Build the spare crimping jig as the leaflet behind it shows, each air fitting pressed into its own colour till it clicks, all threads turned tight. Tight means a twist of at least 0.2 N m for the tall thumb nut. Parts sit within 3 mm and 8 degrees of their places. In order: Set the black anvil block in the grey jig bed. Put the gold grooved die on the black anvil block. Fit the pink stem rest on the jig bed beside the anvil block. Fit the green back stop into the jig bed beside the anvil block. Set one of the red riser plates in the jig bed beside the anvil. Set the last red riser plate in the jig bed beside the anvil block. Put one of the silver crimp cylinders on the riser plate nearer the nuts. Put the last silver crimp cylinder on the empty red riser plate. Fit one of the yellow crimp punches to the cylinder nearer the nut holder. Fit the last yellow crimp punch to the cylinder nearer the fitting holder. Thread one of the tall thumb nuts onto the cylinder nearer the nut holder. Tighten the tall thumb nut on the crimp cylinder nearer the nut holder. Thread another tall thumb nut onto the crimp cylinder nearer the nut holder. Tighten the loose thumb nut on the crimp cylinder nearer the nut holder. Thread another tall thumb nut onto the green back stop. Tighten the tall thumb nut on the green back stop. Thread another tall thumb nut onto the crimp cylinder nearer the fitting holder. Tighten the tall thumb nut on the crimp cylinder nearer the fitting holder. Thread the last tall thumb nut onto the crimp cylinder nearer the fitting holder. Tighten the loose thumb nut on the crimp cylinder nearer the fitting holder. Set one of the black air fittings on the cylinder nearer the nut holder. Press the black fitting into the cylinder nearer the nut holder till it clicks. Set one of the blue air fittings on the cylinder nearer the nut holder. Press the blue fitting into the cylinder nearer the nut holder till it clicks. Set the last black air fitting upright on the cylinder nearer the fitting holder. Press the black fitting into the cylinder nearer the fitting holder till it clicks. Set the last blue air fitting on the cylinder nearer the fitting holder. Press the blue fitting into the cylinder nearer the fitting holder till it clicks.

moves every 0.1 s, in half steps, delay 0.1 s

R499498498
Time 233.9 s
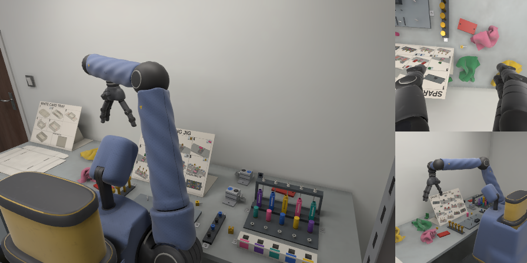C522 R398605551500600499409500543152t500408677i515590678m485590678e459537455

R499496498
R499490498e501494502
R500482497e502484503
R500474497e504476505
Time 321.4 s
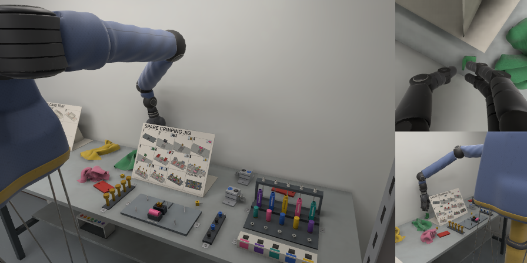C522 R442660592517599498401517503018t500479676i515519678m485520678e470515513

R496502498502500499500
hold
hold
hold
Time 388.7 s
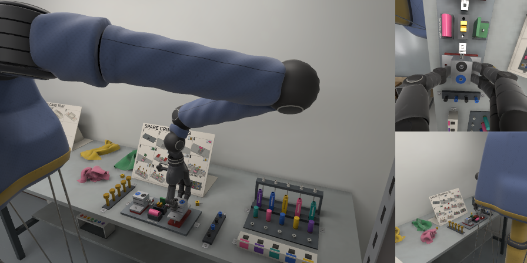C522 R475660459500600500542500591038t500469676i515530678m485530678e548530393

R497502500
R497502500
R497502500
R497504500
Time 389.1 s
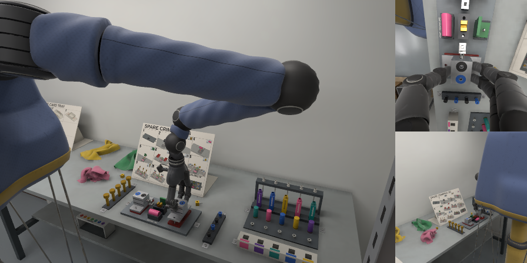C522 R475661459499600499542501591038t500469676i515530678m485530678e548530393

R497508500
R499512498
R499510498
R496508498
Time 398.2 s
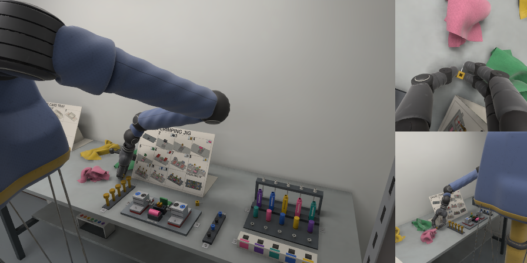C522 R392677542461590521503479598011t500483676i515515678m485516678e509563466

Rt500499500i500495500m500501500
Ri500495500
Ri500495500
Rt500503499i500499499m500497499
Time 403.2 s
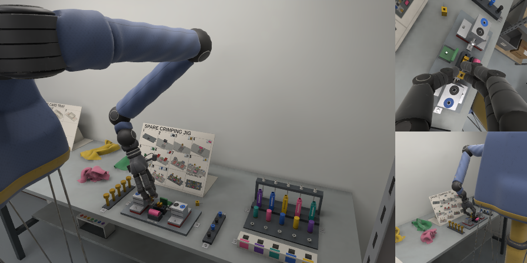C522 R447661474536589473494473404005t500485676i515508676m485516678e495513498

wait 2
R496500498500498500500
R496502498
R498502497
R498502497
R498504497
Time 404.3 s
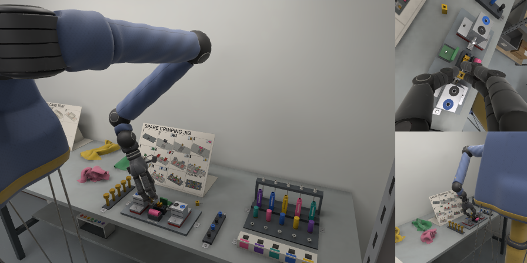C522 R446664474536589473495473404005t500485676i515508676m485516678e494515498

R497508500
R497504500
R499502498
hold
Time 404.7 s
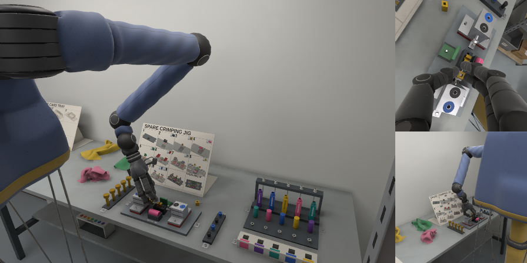C522 R446666474536589473495473404005t500485676i515508676m485516678e494517498

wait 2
Rt500502499m500497499
Rt500500499m500499500
Rt500498500i500502500m500502500
Rt500497500i500503500m500503500
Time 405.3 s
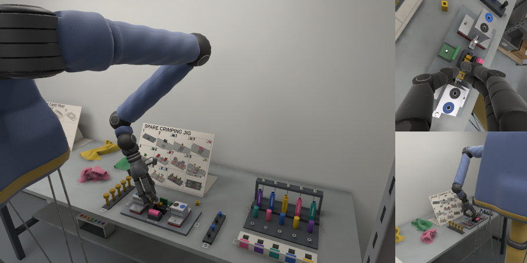C522 R447666474536589473495473404005t500484676i515508676m485516678e494517498

Rt500496500i500505500m500504500
Rt500495501i500509501m500505500
R497496500i500509501m500503500
Ri500508502m500501500
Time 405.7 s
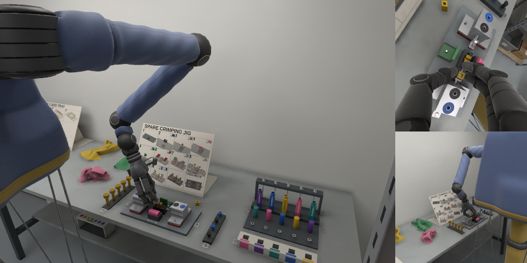C522 R447666474536589473495473404014t500480676i515513676m485520678e494517498

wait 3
Ri500501500
hold
hold
R497486500
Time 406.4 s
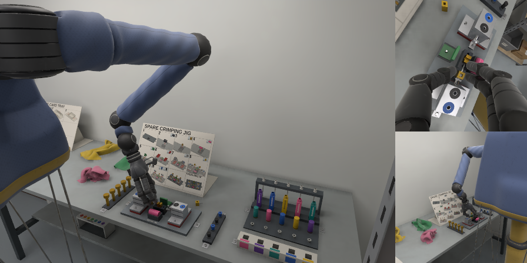C522 R447666474536589473495473404020t500478677i515521678m485521678e494517498

R497466500
R508452501502496499500e514456495
R526446505502492499500e525444486
R556454510502484499500e541444471
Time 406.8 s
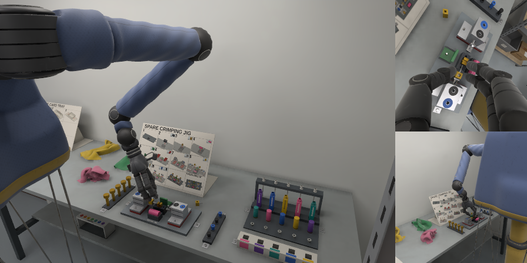C522 R448659474537589475497474403020t500478677i515521678m485521678e495512498

R591474516502478499500
R613494519502472499500
R620508521503468498500e567472436
R618518523506468498500e562480437
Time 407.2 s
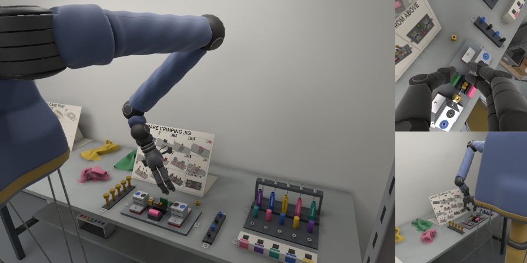C522 R468655478540590482513475404020t500478677i515521678m485521678e506502489

R611528520504470499500
R597536518504472499500e570520421
R571542514503478498500
R545544509503486498500e561574418
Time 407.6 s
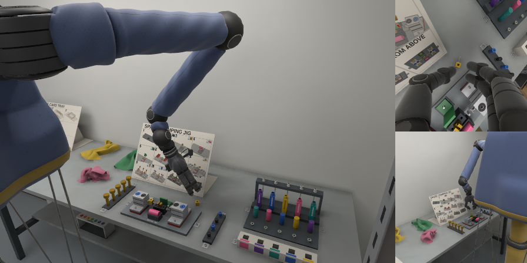C522 R490662483543590493533477408020t500478677i515521678m485521678e519501475

R519540505502492499500e553586421
R506528495503496500500e532564443
R497512500
hold
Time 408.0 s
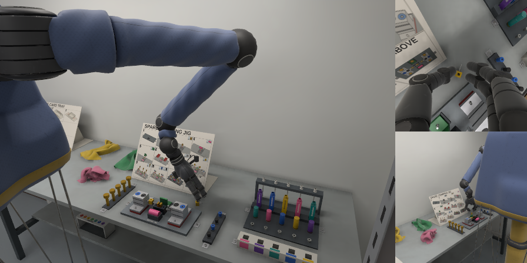C522 R495670484544590496538478410020t500478677i515521678m485521678e528514463

hold
hold
hold
hold
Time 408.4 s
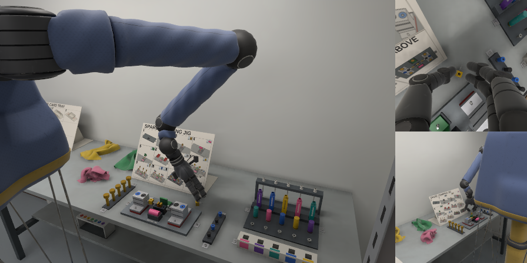C522 R494670484544590497538478410020t500478677i515521678m485521678e528514462

hold
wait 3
R496496498
hold
hold
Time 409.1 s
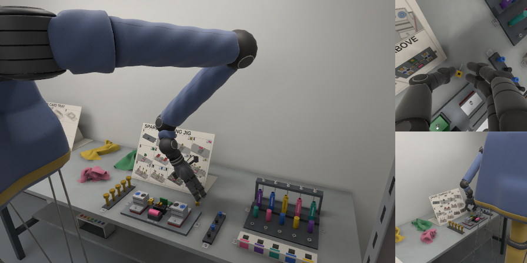C522 R494670484543590497538479410020t500478677i515521678m485521678e528514462

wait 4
R496508498499502498500e501520494
R498518497e506532485
R499524498e508536481
R500524497e509536478
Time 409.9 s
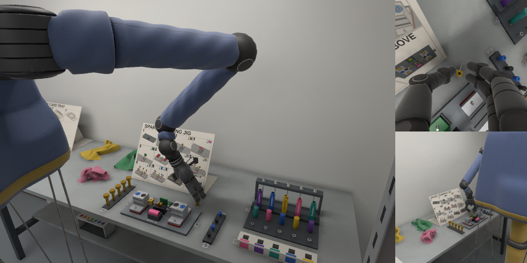C522 R494672483544590496537478410020t500478677i515521678m485521678e528518461

R497520500500500500500e505528486
R496516498e500522493
R497506500500500500500
hold
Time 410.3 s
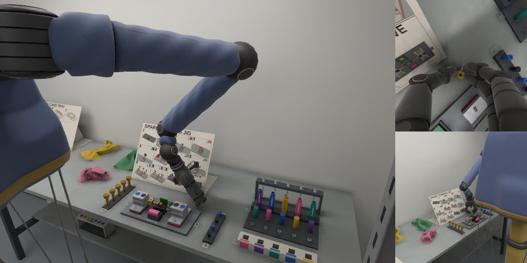C522 R495677483544590496537478410020t500478676i515521678m485521678e529523459

hold
R498498497t500503500i500496500m500496500
R496496498t500504500i500495500m500495500
R497496500t500504500i500495500m500495500
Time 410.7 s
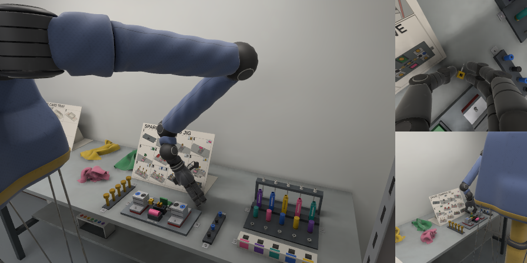C522 R494677483544590496537478410019t500479676i515521678m485520678e529523459

Rt500504500i500495500m500495500
Rt500504500i500495500m500495500
Rt500499500i500495500m500499500
Rt500499500i500495500
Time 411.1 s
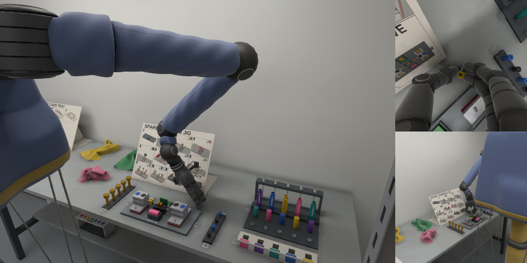C522 R495677483544590495537477410009t500483677i515514678m485516679e529523459

Ri500495500m500500499
Rt500501500i500499500m500498500
Rt500504499i500499499m500496499
Rt500506498i500498498m500495498
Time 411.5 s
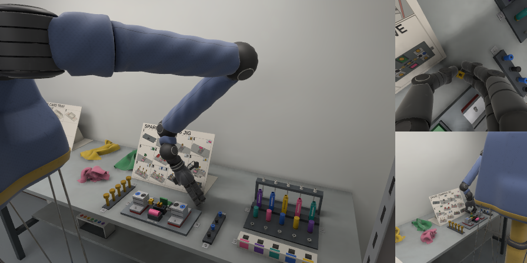C522 R494677483544590495537477410008t500482677i515509678m485516678e529523459

Rm500495498
R496492498500502500500m500494498
R496474498500508500500
R492456499500518500500
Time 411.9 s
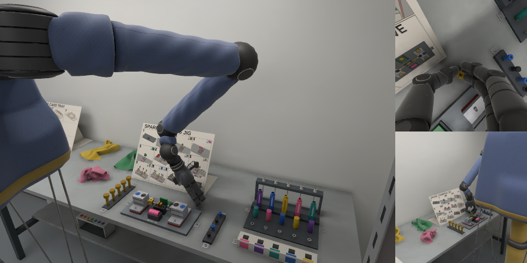C522 R494677483544590495536477410005t500484676i515508677m485515678e529523459

R483452498500548500500
R474460495500576500500e489492519
R469464496499594498500e486478528
R471466495497598500500e492470519
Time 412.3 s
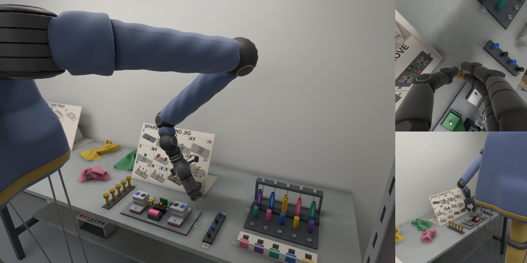C522 R491668482540590483506478403005t500484676i515508676m485515678e528520461

R471466495498600501500e510482487
R470466490500600500500e525496460
R473468488498600501500e527480459
R473466488498600501500e533478444
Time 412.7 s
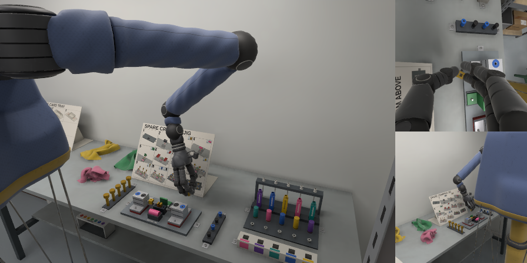C522 R485662481519590461441478422005t500484676i515508676m485515678e530515459

R474464492498600501500e541492423
R471468489498600501500e549508397
R473472485500598503500e551516380
R473474481501600502500e551518363
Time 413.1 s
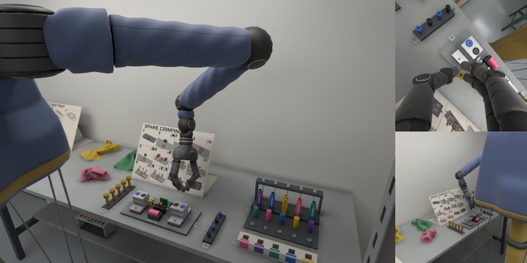C522 R479655479489590457405478480005t500484676i515508676m485515678e538513445

R470482475501600502500e545524352
R468490469500600503500e538526340
R469498466500600503500e530522333
R468506464501600502500e521522330
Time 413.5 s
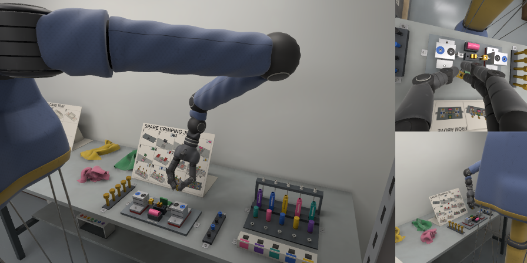C522 R472652475464590474414479547005t500484676i515508676m485515678e547517416

R468512462501600502500e511524330
R468514462504598502500e501518340
R469518463504594502500e493512364
R472520466504584502500
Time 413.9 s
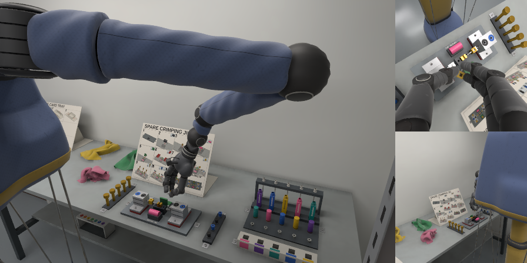C522 R466654468456590504465479591005t500484676i515508676m485515678e550521384

R479526476501560502500
R487532487501532502500
R495522496503512500500
hold
